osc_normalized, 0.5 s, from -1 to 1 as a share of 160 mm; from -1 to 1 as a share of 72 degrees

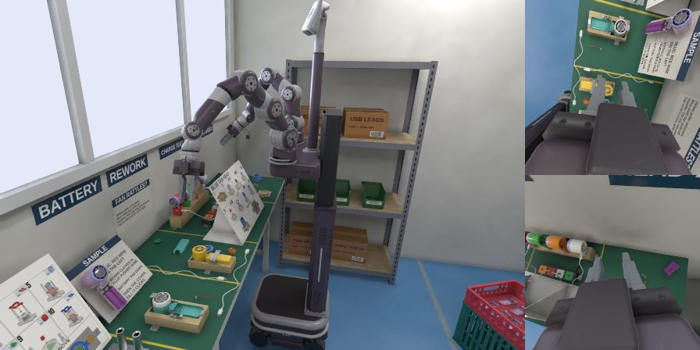R 490 -231 314, 66 25 -70, 35 -94 -1, 36. L 330 607 326, -1 35 -94, 100 2 0, 27. Base. Camera -113 1483 744, 19 -92 -33, -98 -21 2

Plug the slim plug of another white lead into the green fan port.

[0.001, 0.043, 0.008, -0.002, 0.000, 0.000, 0.24, 0.001, 0.045, -0.023, -0.003, 0.000, 0.000, 0.43, 0.007, 0.706, 0.002]
